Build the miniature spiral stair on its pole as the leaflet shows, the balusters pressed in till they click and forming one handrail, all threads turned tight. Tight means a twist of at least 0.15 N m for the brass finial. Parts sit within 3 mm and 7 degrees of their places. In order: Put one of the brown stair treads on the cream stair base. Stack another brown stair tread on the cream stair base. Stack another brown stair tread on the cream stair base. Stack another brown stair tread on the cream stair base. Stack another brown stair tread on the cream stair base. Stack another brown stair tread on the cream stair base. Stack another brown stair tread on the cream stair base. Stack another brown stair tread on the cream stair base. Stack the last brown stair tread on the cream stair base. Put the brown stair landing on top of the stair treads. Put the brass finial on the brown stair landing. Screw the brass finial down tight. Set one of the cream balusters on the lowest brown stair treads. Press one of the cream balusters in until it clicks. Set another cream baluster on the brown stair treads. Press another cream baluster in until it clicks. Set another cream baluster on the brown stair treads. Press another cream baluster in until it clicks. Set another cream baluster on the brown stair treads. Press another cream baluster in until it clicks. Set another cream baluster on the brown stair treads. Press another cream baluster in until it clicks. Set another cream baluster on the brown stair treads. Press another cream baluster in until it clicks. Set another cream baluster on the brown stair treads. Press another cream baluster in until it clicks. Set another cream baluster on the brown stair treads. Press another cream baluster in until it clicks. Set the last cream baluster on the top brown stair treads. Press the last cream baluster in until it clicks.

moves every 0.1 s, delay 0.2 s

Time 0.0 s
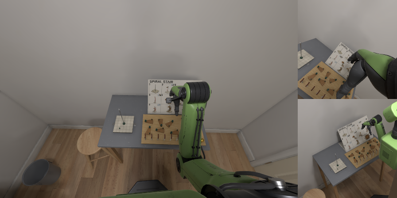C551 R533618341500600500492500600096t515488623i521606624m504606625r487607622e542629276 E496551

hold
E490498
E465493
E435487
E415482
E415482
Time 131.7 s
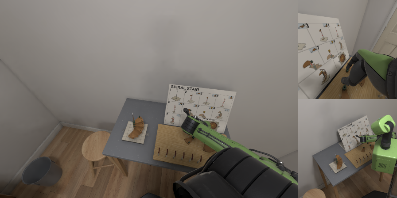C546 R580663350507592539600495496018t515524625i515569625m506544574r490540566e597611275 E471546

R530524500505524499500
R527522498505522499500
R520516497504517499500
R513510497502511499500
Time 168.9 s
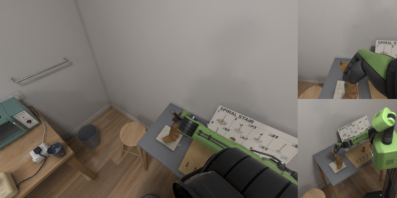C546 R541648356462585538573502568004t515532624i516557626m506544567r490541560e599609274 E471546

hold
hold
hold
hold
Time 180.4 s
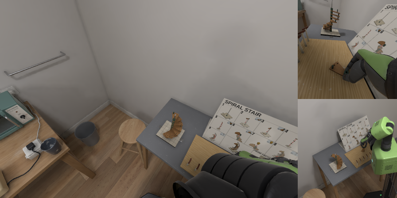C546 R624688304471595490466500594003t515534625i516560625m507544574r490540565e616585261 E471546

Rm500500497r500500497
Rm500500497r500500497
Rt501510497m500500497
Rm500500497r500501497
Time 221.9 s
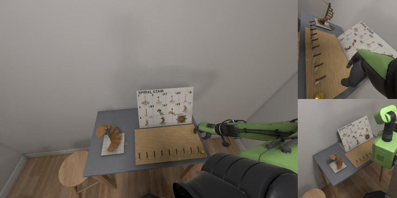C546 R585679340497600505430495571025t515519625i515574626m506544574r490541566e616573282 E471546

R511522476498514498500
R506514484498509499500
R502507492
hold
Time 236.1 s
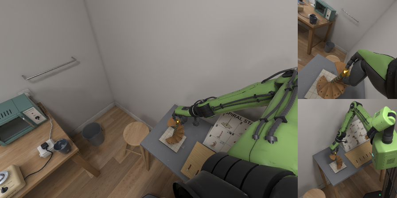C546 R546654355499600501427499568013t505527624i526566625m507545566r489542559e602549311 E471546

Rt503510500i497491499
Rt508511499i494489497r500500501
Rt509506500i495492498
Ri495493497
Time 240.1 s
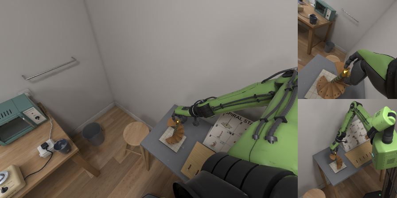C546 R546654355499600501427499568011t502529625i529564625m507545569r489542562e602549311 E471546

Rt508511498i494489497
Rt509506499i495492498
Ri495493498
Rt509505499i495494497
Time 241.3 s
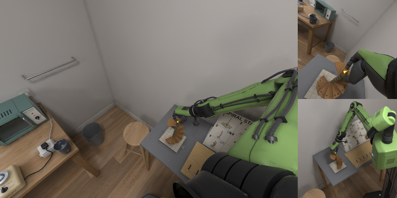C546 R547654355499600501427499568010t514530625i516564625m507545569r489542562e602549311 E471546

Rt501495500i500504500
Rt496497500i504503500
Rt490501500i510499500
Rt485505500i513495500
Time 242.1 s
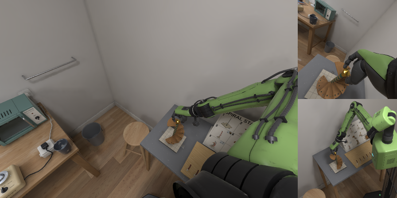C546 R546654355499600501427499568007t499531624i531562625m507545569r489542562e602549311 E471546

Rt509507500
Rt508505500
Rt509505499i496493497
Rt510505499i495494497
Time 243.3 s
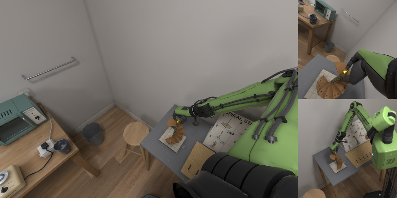C546 R547654355499600501427499568010t514529624i516564625m507545569r489542562e602549311 E471546

Rt499497499i503503499
Rt492499500i507501500
Rt486504500i512496500
Rt485507500i513493500
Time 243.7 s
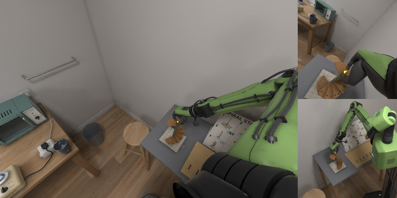C546 R546653355499600501427499568016t515525624i517568625m507545569r489542562e602549312 E471546

Rt491508500i508493500
Rt500509500i501492499
Rt507510499i496490498
Rt508510499i494490497
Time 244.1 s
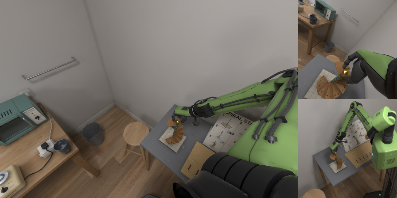C546 R546654355499600501427499568005t499533625i530561625m507545569r489542562e602549311 E471546

Rt508505500i495492498
Rt508505500i495493498
Rt509505499i495493497
Rt510505498i494493497
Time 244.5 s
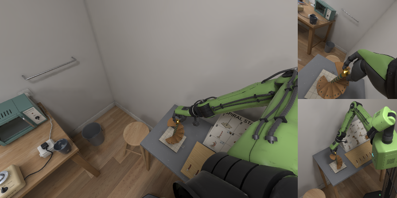C546 R546653355499600501427499568002t503535625i528560625m507545569r489542562e602549311 E471546

Rt511505498i494493497
Rt511507498i494493497
Rt510508498i494492497
Rt509509497i495491497
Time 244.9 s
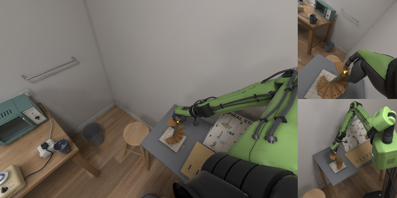C546 R547654355499600501427499568007t508531625i523563626m507545569r489542562e602549311 E471546

Rt508510497
Rt503498499i498501499
Rt502495500i499504500
Rt500496500i500504500
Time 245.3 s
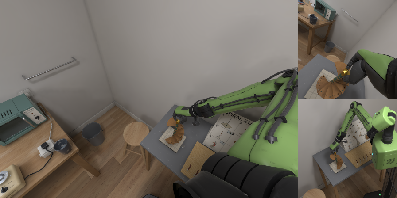C546 R547654355499600501427499568010t514530625i516564625m507545569r489542562e602549311 E471546

Rt495498500i505502500
Rt489502500i511499500
Rt485506500i514495500
Rt489508500i511493500
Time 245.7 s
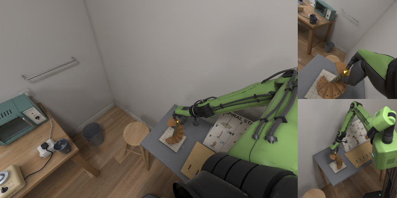C546 R546653355499600501427499568016t512526625i518568625m507545569r489542562e602549312 E471546

Rt496508499i504492499
Rt504510499i497490498
Rt508510499i494489497
Rt509506500i495492498
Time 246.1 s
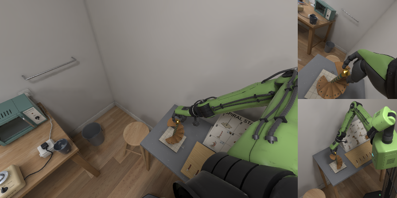C546 R546654355499600501427499568004t500534624i530560625m507545569r489542562e602549311 E471546

Ri495493498
Rt509504499
Rt509505499i494493497
Rt510505498i494493497
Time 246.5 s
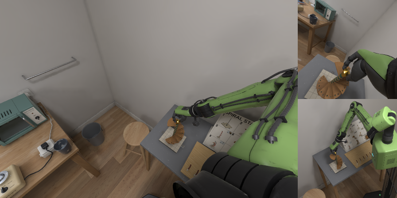C546 R546653355499600501427499568003t503535625i527560625m507545569r489542562e602549312 E471546

Rt511506498i493493497
Rt511507498i494492497
Rt510509498i495491497
R500500499t509510497i497491497
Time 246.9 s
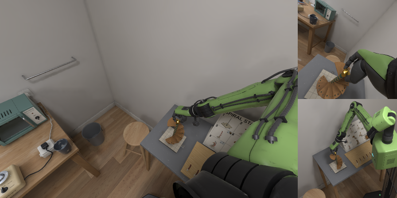C546 R547653355499600501427499568008t508531624i521563626m507545569r489542562e602549311 E471546

Rt504499499i497500499
Rt503496499i499503499
Rt502495500i500504500
Rt497497500i503503500
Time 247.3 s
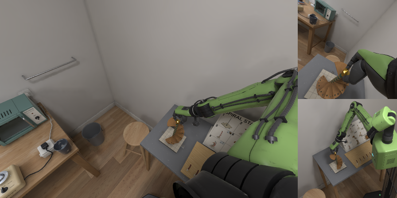C546 R547654355499600501427499568011t514529624i515565625m507545569r489542562e602549311 E471546

Rt491500500i509500500
Rt486504500i513496500
Rt486507500i513493500
Rt493508500i507493500
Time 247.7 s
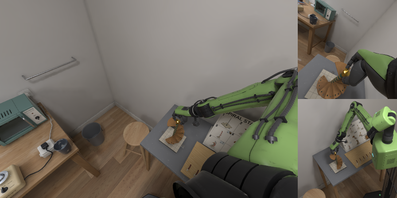C546 R546654355499600501427499568016t510526624i521568625m507545569r489542562e602549311 E471546

Rt501510500i500491499
Rt507511499i494490498
Rt508510499i494490497
Rt508505500i495493498
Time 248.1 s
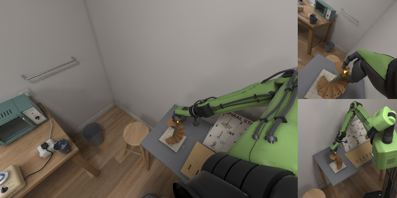C546 R546654355499600501427499568002t501535624i530559625m507545569r489542562e602549311 E471546

Ri495493497
Rt509504499i494494497
Rt510505498i494493497
Rt511505498i494493497
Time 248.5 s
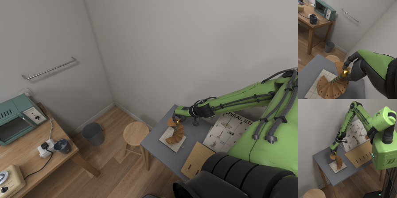C546 R546653355499600501427499568003t503535625i527560625m507545569r489542562e602549312 E471546

Rt511507498i494492497
Rt510508497i494491497
Rt509509497
Ri498490497
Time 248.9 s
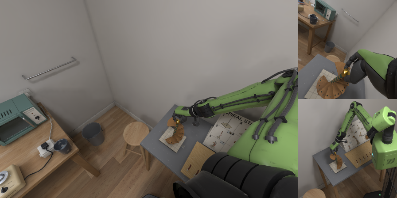C546 R546654355499600501427499568009t511530625i519564625m507545569r489542562e602549311 E471546

Rt502498500i498502500
Rt501495500i499505500
Rt499496500i501504500
Rt493498500i506502500
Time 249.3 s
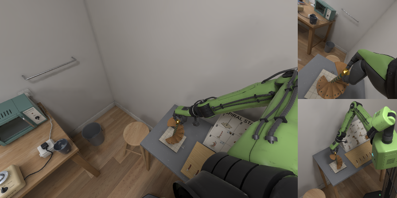C546 R547654355499600501427499568012t515528625i515566625m507545569r489542562e602549311 E471546

Rt488503500i512497500
Rt485506500i514494500
Rt490508499i510492499
Rt498509500i503492499
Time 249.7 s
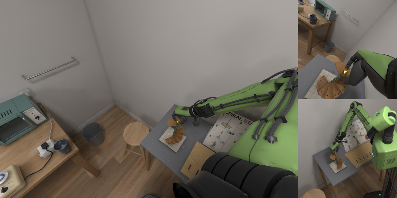C546 R546654355499600501427499568014t506527625i524567626m507545569r489542562e602549311 E471546

Rt505510499i496490498
Rt508510499i493490497
Rt508506500i494492498
Rt508505500i495493498
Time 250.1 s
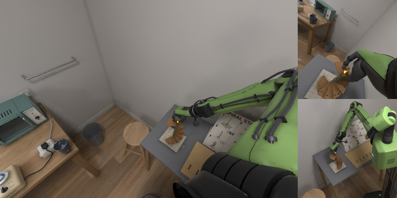C546 R546654355499600501427499568001t502536624i529559625m507545569r489542562e602549312 E471546

Rt509505499i495493497
Rt510505498i495493497
Rt510506498i494493497
Rt511507498i494493497
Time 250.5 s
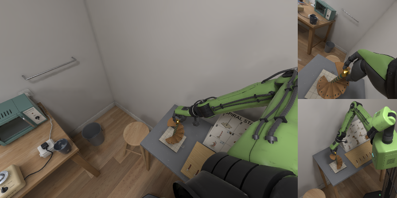C546 R546653355499600501427499568004t504534625i526561625m507545569r489542562e602549312 E471546

Rt510508498i494492497
Rt510509497i495491497
hold
Rt503499499i497501499
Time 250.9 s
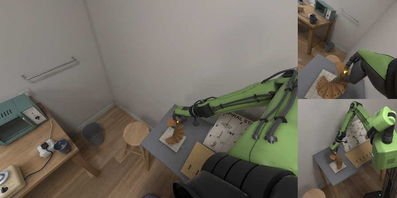C546 R547654355499600501427499568010t512530625i518564625m507545569r489542562e602549311 E471546

Rt501496500i499504500
Rt500495500i500504500
Rt496497500i504502500
Rt490501500i510499500
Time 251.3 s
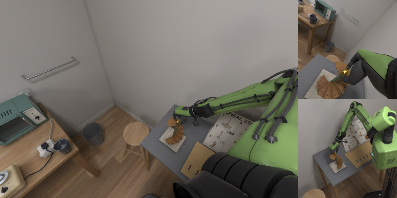C546 R547654355499600501427499568014t515527624i515567625m507545569r489542562e602549311 E471546

R500500500t486505500i514495500
Rt487507500i512493500
Rt494508499i505493499
Rt502510499i498491498
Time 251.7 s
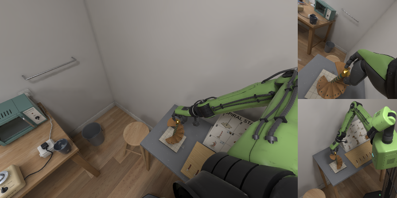C546 R546654355499600501427499568012t504528625i527565625m507545569r489542562e602549311 E471546

Rt508511499i495490498
Rt510507500i495492498
Ri495493498
Ri495493497
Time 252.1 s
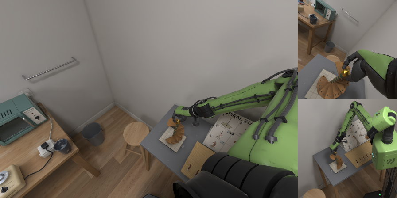C546 R547654355499600501427499568001t502536624i529559625m507545569r489542562e602549311 E471546

Rt509505499i494493497
Rt510505498i494493497
Rt511506498i493493497
Rt511507498i494492497
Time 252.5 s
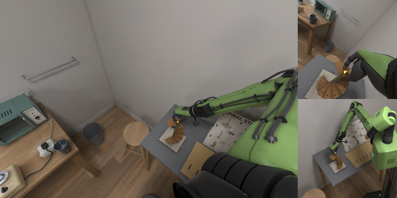C546 R546653355499600501427499568004t504534625i525561625m507545569r489542562e602549312 E471546

Rt511508497i495491497
Ri496491497
Rt504499499i497500499
Rt502497500i498502500
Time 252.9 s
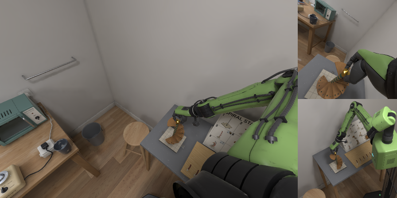C546 R547654355500600501427499568010t512530625i518564625m507545569r489542562e602549311 E471546

Rt501495500i500504500
Rt498496500i502503500
Rt493499500i508501500
Rt487504500i513497500
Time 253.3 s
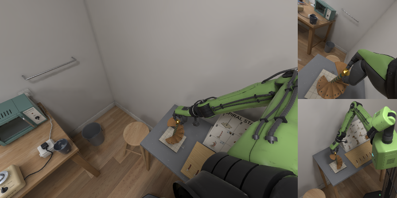C546 R547654355499600501427499568016t515525624i516568625m507545569r489542562e602549311 E471546

Rt486507500i514493500
Rt491508500i508492499
Rt499509500i500491499
Rt506510499i495490498
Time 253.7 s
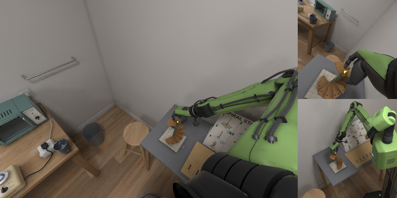C546 R547654355499600501427499568008t500531624i531562625m507545569r489542562e602549311 E471546

Rt508510499i494490498
Rt508505500i495492498
Rt508505499i495493497
Rt509505499i495494497
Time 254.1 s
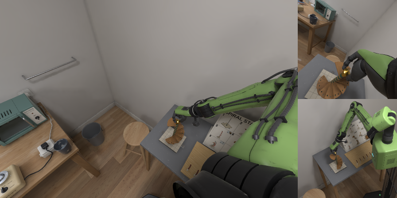C546 R547654355499600501427499568001t502536624i528559625m507545569r489542562e602549311 E471546

Rt510505499i494494497
Rt511506498i494493497
Rt511507498i494493497
Rt510508497i494491497
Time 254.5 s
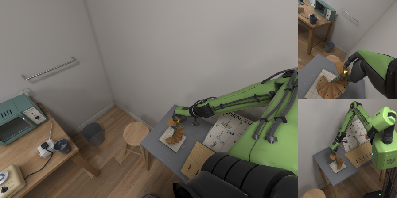C546 R546654355499600501427499568006t506533625i525562625m507545569r489542562e602549311 E471546

Rt509509497i495491497
Rt508509497
Rt503498500i498501500
Rt502495500i499504500
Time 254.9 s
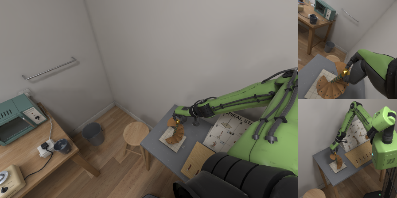C546 R547654355499600501427499568010t513530625i517564625m507545569r489542562e602549311 E471546

Rt500495500i500504500
Rt495497500i505502500
Rt489502500i511498500
Rt485506500i514494500
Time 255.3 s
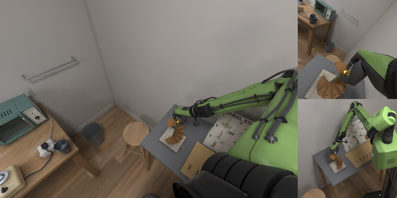C546 R547654355499600501427499568016t515525625i516568625m507545569r489542562e602549311 E471546

Rt489508499i511492499
Rt496509500i504492499
Rt504510499i497491498
Rt508510499i494490497
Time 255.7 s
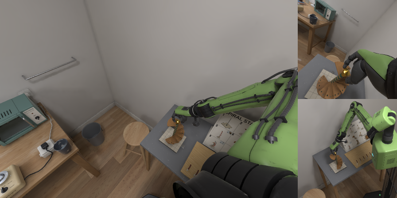C546 R547654355499600501427499568006t500532624i531561625m507545569r489542562e602549311 E471546

Rt508506500i494492498
Rt508505500i495493498
Rt509505499i495493497
Rt509505498i494493497
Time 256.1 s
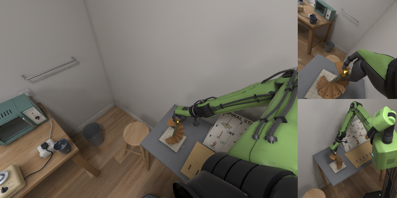C546 R547654355499600501427499568002t503536624i528560625m507545569r489542562e602549311 E471546

Rt510505498i494493497
Rt511506498i494493497
Rt510508498i494492497
Rt510509497i495491497
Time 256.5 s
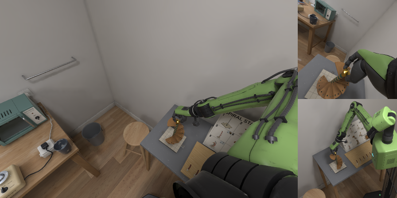C546 R547654355499600501427499568007t507532624i523563625m507545569r489542562e602549311 E471546

Ri496490497
Rt503499500i497500500
Rt501496500i498503500
Rt500495500i499504500
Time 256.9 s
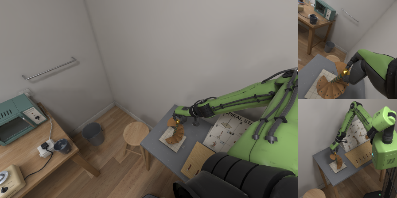C546 R547654355499600501427499568010t515530625i516565625m507545569r489542562e602549311 E471546

Rt497497499i503503499
Rt491500500i509500500
Rt486504500i513496500
Rt486507500i513493500
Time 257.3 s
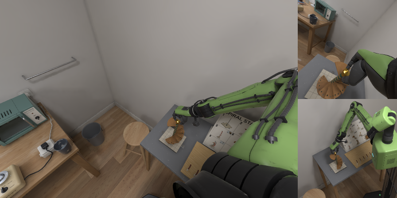C546 R547654355499600501427499568016t514525624i517568625m507545569r489542562e602549311 E471546

Rt493508500i507492500
Rt501510500i500491499
Rt507511499i495490498
Rt508510499i494490497
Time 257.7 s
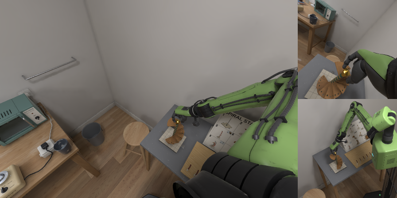C546 R547654355499600501427499568006t499532625i531561625m507545569r489542562e602549311 E471546

Rt508505499i495493497
Rt509504499i495493497
Rt510504499i495493497
Rt510505498i494493497
